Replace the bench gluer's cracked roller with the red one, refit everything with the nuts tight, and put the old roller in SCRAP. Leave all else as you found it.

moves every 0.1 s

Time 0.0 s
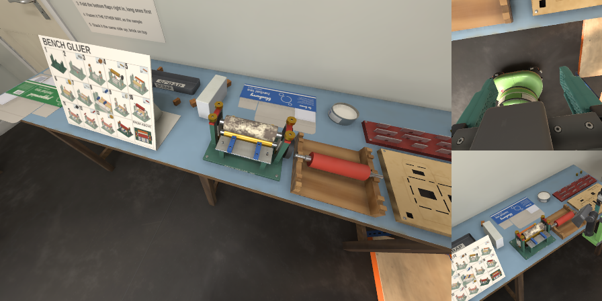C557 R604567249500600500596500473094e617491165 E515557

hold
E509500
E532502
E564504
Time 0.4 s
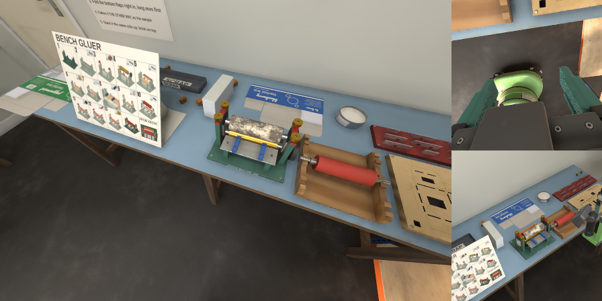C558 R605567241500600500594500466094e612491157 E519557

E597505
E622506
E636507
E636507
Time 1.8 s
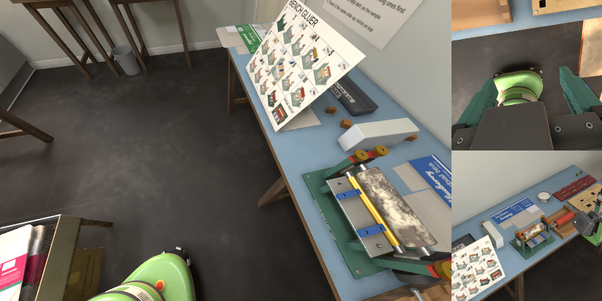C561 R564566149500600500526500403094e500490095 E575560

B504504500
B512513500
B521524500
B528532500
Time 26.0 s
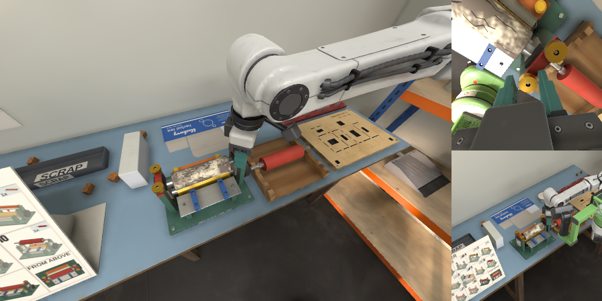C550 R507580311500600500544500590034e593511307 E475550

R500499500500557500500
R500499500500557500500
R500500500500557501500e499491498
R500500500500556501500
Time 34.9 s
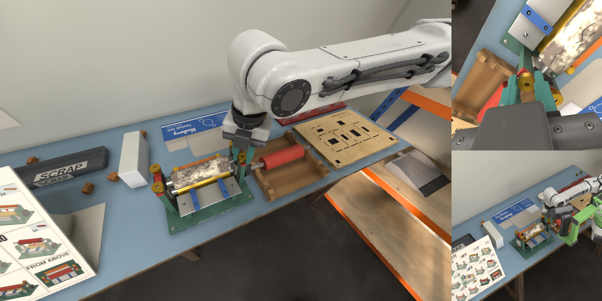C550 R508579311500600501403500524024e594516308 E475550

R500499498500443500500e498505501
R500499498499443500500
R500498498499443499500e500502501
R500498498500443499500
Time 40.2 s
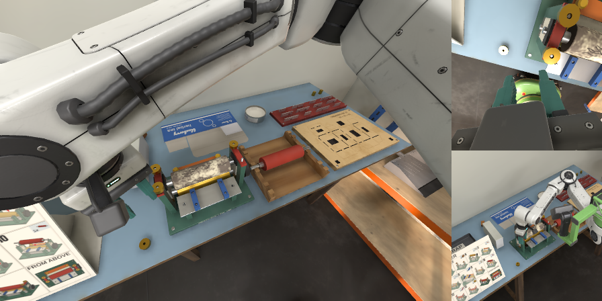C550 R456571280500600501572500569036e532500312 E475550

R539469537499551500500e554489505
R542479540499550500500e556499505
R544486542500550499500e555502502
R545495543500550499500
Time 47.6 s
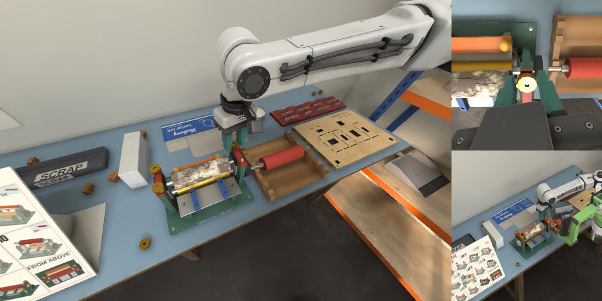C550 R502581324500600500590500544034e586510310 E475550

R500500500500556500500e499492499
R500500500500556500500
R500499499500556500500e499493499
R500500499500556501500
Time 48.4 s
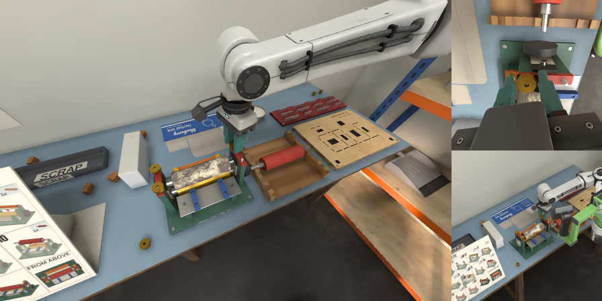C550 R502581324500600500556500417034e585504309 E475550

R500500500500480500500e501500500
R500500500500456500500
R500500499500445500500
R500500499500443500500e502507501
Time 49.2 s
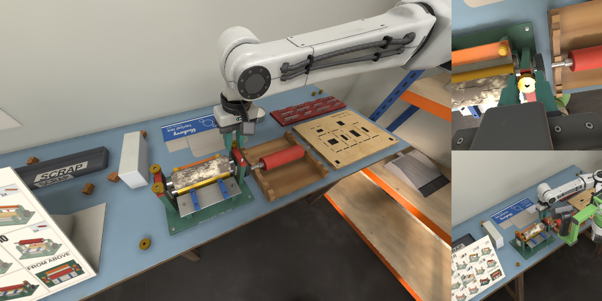C550 R502581324500600500589500546026e587510310 E475550

R500500499500444499500
R500500499500443500500e500506501
R500500499500443500500
R501500499500443500500
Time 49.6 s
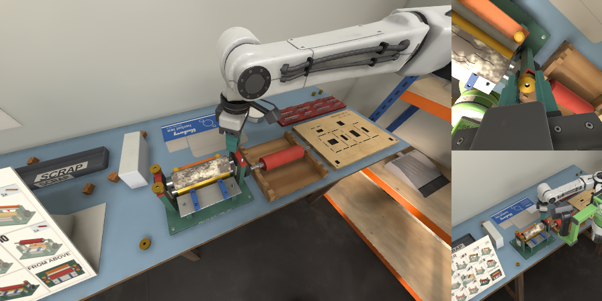C550 R502581324500600500526500597026e587513310 E475550

R500500499500443500500e499506501
R500500499500443500500
R500500499500443500500e501502500
R500499499500443500500
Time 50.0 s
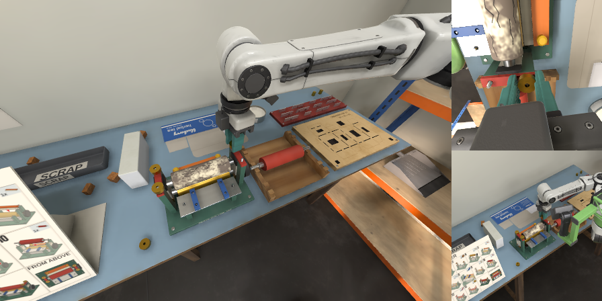C550 R502581324500600500445500584026e587515311 E475550

R500499499500443500500
R500499499500443500500e499506501
R500499499500443500500
R500499499500443500500e501502500
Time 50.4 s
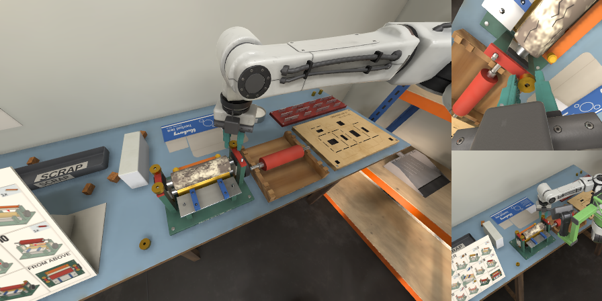C550 R502581324500600500401500515026e587518311 E475550

R500499499500443500500
R500499499500443500500
R500499499500443500500e501503500
R500499499500443500510
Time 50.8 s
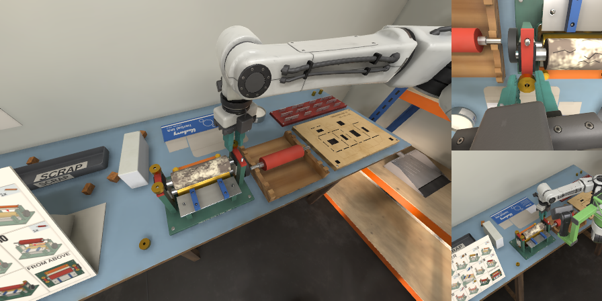C550 R502580324500600500422500437026e587519311 E475550

R500499499500443500508e501502500
R500499499500447500500
R500499499500467500500
R500500500500488500500
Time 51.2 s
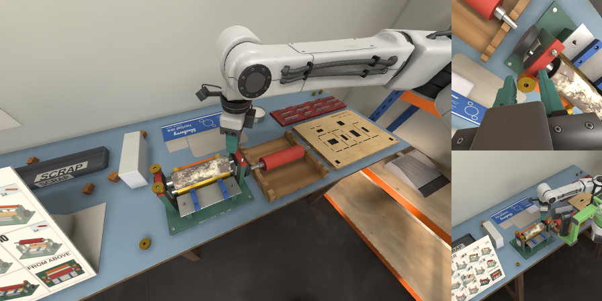C550 R502580324500600500472500404034e587521311 E475550

R500500500500498500500
hold
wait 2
R500500500500523500500
R500500500500546500500e499495500
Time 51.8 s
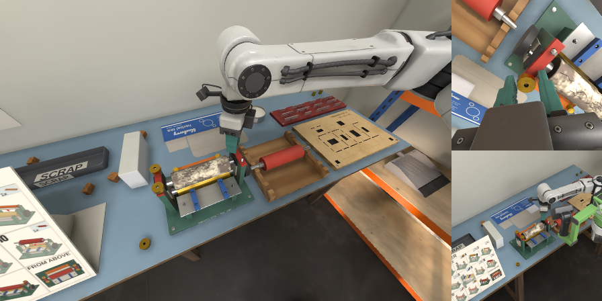C550 R502581324500600500461500408034e587521311 E475550

R500500500500556500500
R500499500500557500500e501493499
R500499500500557500500
R501499500501556500500
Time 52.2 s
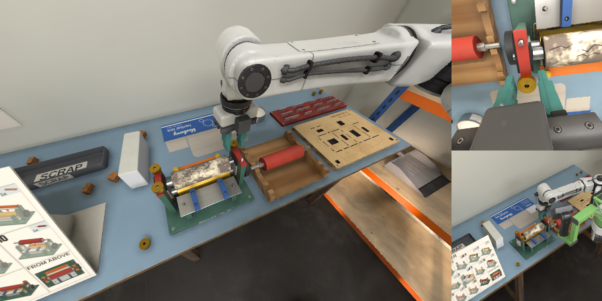C550 R502580324500600500406500467034e587518311 E475550

R500499500500556500500e499496500
R500500500500557500500
R500500500500557500500e498494500
R500500500500556500500
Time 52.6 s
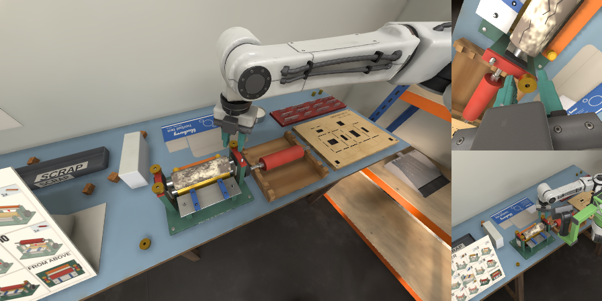C550 R502581324500600500412500547034e587517311 E475550

R500499500500556500500e500492499
R500500500500557500500
R500500500500557500500e500492499
R500499500500557500500
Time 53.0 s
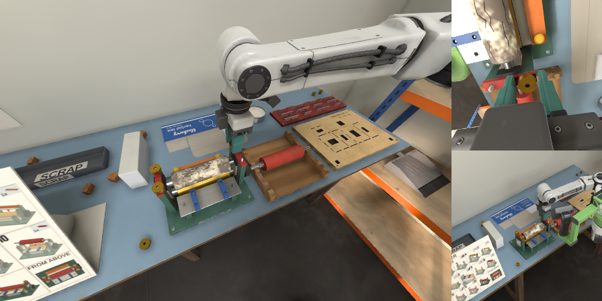C550 R502581324500600500475500597034e587514310 E475550

R500499499500556500500
R500500499500556500500e500493499
R500500500500557500500
R500499500500557500500
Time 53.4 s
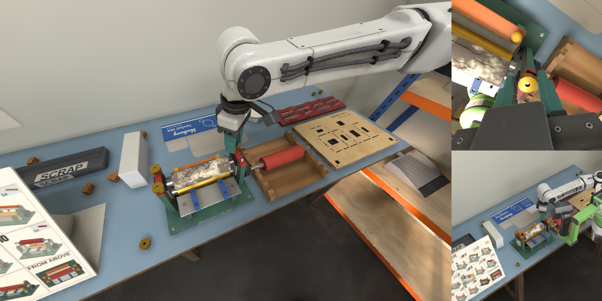C550 R502581324500600500555500583034e587511310 E475550

R500499500500556500500e499493499
R500500500500556500500
R500500500500557500500e499492499
R500500500500557500500
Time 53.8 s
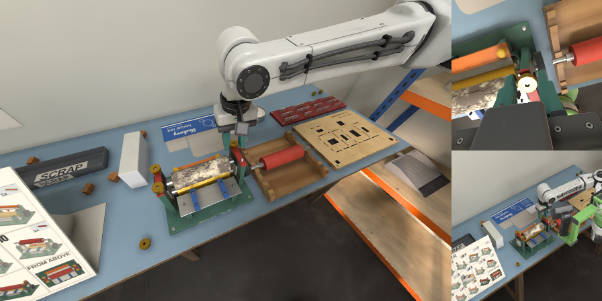C550 R502581324500600500599500515034e586509310 E475550

R500499500500557500500e500490498
R500500500500556501500
R500499500500556500500
R500499499500553500466e499490498
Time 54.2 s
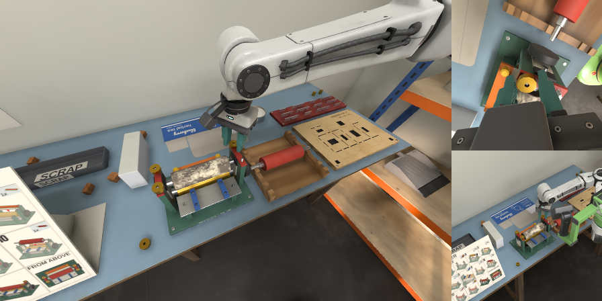C550 R502581324500600500578500438034e586505309 E475550

R500500499500535500500
R501500500500511500500
R500500500500480500500
R500499500500456500500
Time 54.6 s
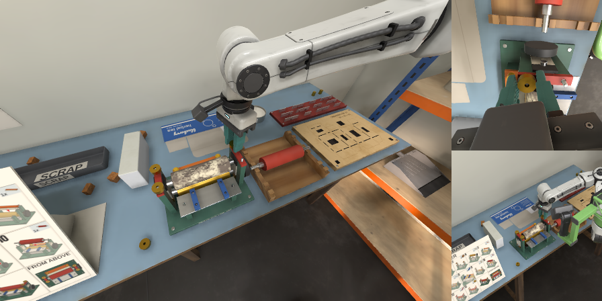C550 R502581324500600500565500424025e585504309 E475550

R500499499500446500500e502507501
R500499500500444500500
R500499500500443500500e502506501
R500499500500443500500
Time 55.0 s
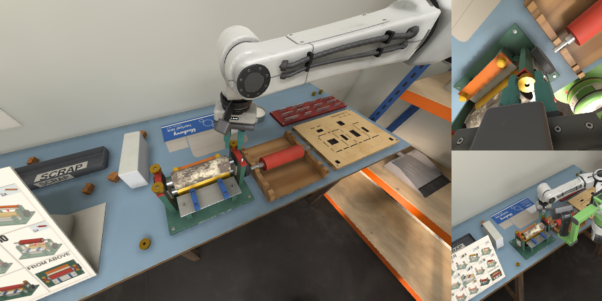C550 R502581324500600500600500495024e586508310 E475550

R500499500500443500500
R500499500500443500500e500506501
R500499500500443500500
R500499500500443500500e500506501
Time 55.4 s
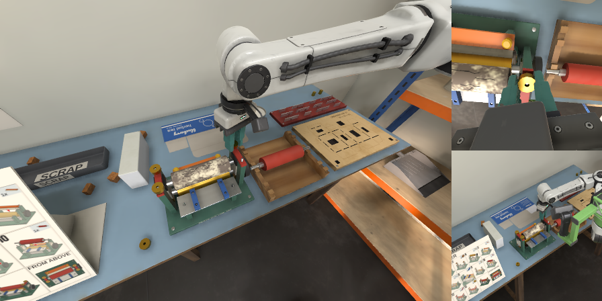C550 R502581324500600500570500571024e587511310 E475550

R500499499500443500500
R500499499500443500500e502504500
R500499499500443500500
R500499499500443500500
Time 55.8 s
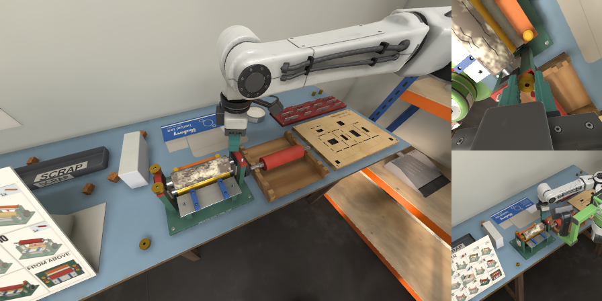C550 R502580324500600500494500600024e587513310 E475550

R500499499500443500500e500506501
R500499499500443500500
R500499499500443500500e501502500
R500499499500443500500
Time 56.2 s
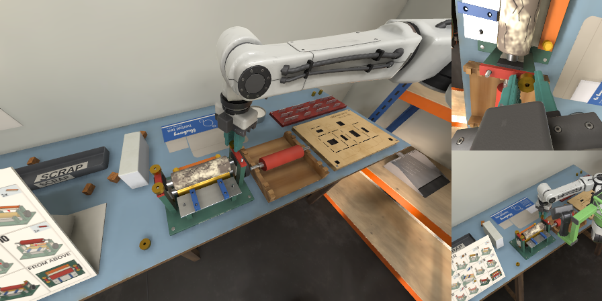C550 R502581324500600500422500563024e587516311 E475550

R500499499500443500500
R500499499500443500500e501503500
R500499499500443500500
R500499499500443500500
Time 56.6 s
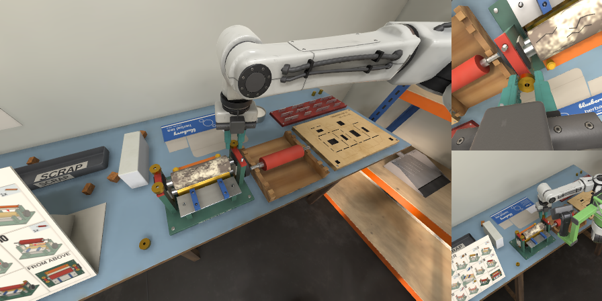C550 R502580324500600500401500484024e588518311 E475550

R500499499500444500500e501503500
R500499499500444500510
R500499499500443500500
R500499499500446500500e501502500
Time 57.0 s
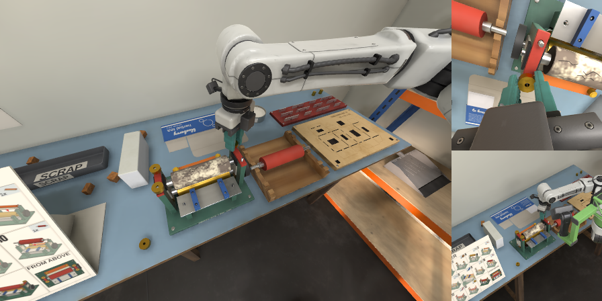C550 R502580324500600500445500416027e588520311 E475550

R501499499500466500500
R501500500
R500500500500498500500
hold
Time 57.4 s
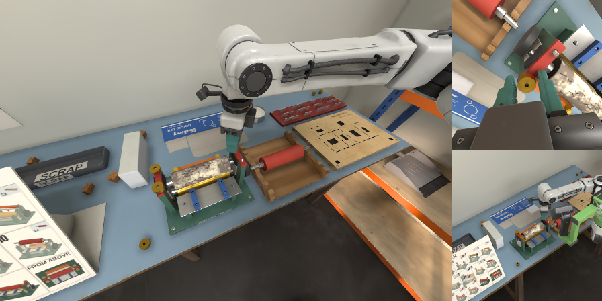C550 R502580324500600500473500404034e588520311 E475550

hold
hold
R500500500500524500500
R500500500500547500500
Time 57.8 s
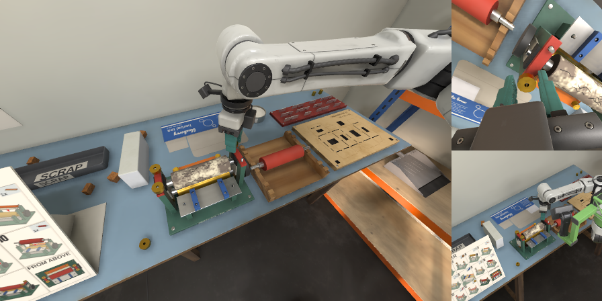C550 R502580324500600500451500413034e588520311 E475550

R500500500500556500500e499496500
R500500500500556500500
R500499500500556500500e501493499
R500499500500556500500
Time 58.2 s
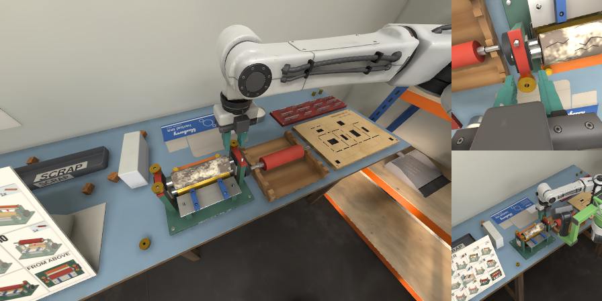C550 R502580324500600500403500476034e588518311 E475550

R501499500500557500500
R500500500500557500500e499495500
R500500499500557500500
R500499499500556500500e498493500
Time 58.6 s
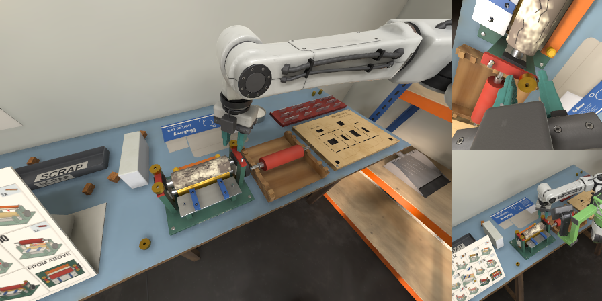C550 R502580324500600500417500556034e587517311 E475550

R500500500500556500500
R500500500500557500500e500492499
R500500500500557500500
R500499500500556500500
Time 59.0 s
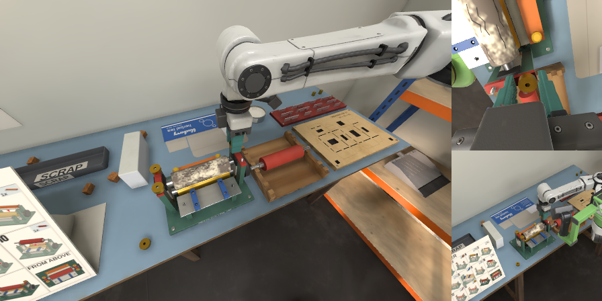C550 R502580324500600500486500599034e587514311 E475550

R500499500500556500500e500492499
R500500500500557500500
R500499500500557500500
R500500500500557500500e499493499
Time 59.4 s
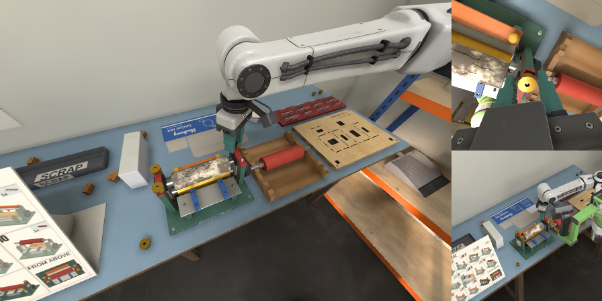C550 R502580324500600500564500577034e587512310 E475550

R500499500500556500500
R500500499500556500500e498491499
R500500499500557501500
R500499500500557500500
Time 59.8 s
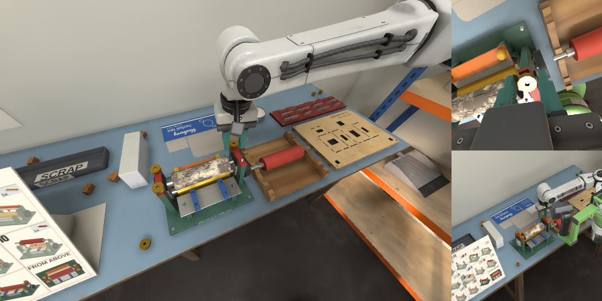C550 R502581324500600500600500505034e586508310 E475550

R501499500500556500500e499490498
R500500500500556500500
R500500500500557500500
R499500500500553500466e498493499
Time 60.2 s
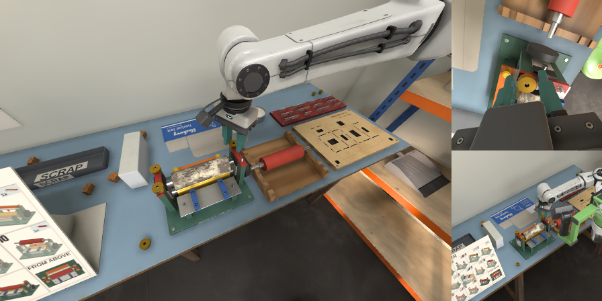C550 R502580324500600500571500430034e586505309 E475550

R500499499500534500500
R500499499500511500500
R501500500500481500500
R501500500500456500500e502506501
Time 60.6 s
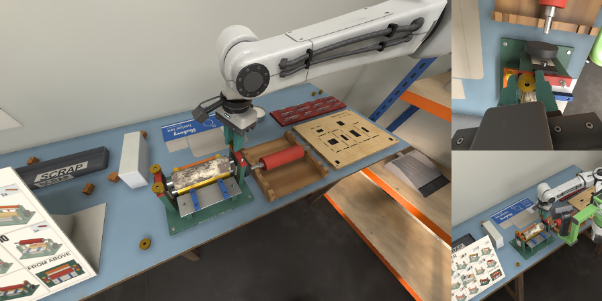C550 R502580324500600500572500430026e585504309 E475550

R501500500500445500500
R500500500500443500500e502507501
R500500500500443500500
R500500500500443500500
